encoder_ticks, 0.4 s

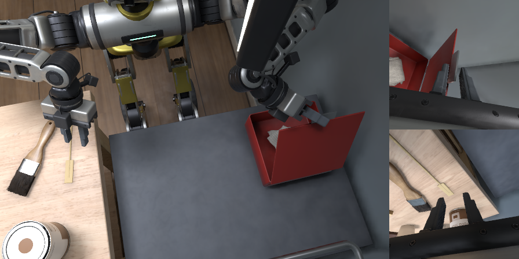R joints 150 50 -117 129 -76 89 -85, 367 -218 200, 42 -20 -88, 43 90 0, 34. L joints 140 46 -119 111 60 -111 -22, 476 360 294, 48 78 -40, 65 -1 76, 21. Torso joints 241. Base. Camera 650 13 943, -31 9 -95, 23 97 2
3757,2616,722,3513,1185,3060,1084,34,3642,2573,691,3308,2730,790,1793,21,241,0,0,2048

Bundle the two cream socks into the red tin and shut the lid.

3757,2616,722,3514,1184,3060,1085,34,3691,2642,646,3476,2815,752,1851,45,242,0,0,2048
